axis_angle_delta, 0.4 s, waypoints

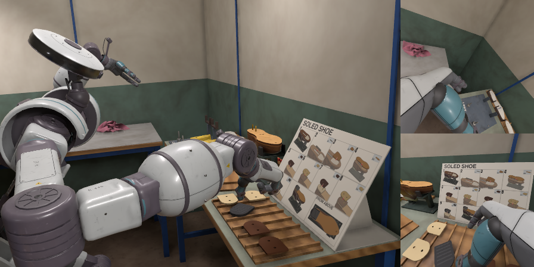R 691 -314 108, -6 54 -84, 100 10 0, 50, tips 22 9 153, 21 106 155, 9 54 93. L 358 663 396, 77 -28 -58, -12 -94 31, 119, tips 21 14 152, 30 -130 154, 6 -130 154. Base. Camera 383 -1265 531, 15 96 -23, 98 -17 -6

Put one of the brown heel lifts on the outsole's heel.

right position: -2.1 -5.2 -5.4; rotation: 1.00 0.08 -0.01 7.2; gripper: 5.1; thumb: 0.0 0.0 0.0; index: 0.0 0.0 0.0; middle: 0.0 0.0 0.0
left position: 0.0 0.0 0.0; rotation: 0.71 0.60 0.36 0.1
base: 0.0 0.0 0.0
